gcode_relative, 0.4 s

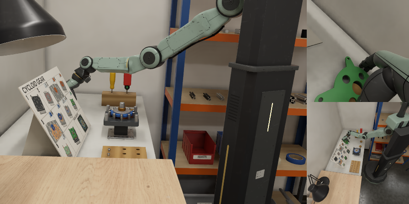R 613 525 17, 0 0 -100, 27 96 0, 115, tips 19 -18 146, 28 134 146, 5 134 149, -14 48 80. Base. Camera -864 949 487, 81 -52 -26, -52 -85 7

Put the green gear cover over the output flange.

G91 G1 X0.1 Y1.1 Z-0.5 A0.0 B0.0 C0.0 S103.4
M100 (thumb) 0.3 7.7 2.9
M100 (index) 3.1 -16.0 4.0
M100 (middle) 2.7 -17.2 0.9
